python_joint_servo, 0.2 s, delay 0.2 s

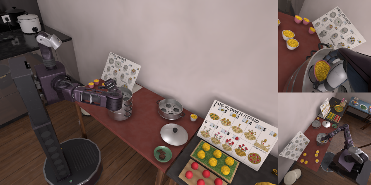R joints 93 56 -107 131 59 -46 37, 410 -84 180, 0 -1 -100, 64 77 0, 50, tips 13 7 104, 20 70 105, 6 70 105, -8 35 47, -18 35 43. Torso joints 646. Base. Camera -52 -1064 1044, 47 64 -61, 83 -56 4
arm.servo_j([1.620, 0.976, -1.874, 2.286, 1.036, -0.801, 0.638])
arm.gripper.move(0.050)
arm.move_thumb(0.013, 0.007, 0.104)
arm.move_index(0.020, 0.070, 0.105)
arm.move_middle(0.006, 0.070, 0.105)
arm.move_ring(-0.008, 0.035, 0.047)
arm.move_little(-0.018, 0.035, 0.043)
torso.move(0.646)
base.move(0.000, 0.000, 0.000)

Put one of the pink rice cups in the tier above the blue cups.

arm.servo_j([1.761, 0.940, -1.842, 2.179, 1.303, -0.822, 0.483])
arm.gripper.move(0.081)
arm.move_thumb(0.013, -0.007, 0.104)
arm.move_index(0.020, 0.085, 0.105)
arm.move_middle(0.006, 0.086, 0.105)
arm.move_ring(-0.008, 0.034, 0.053)
arm.move_little(-0.018, 0.034, 0.046)
torso.move(0.650)
